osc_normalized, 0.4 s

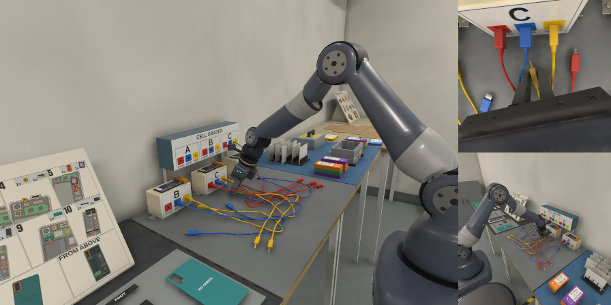R 658 -38 15, 41 10 -91, 24 -97 0, 16. Base. Camera 141 654 410, 59 -76 -28, -80 -60 -4

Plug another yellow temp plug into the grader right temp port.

[0.000, 0.000, 0.000, 0.000, 0.000, 0.000, 1.00, 0.000, 0.000, 0.000]
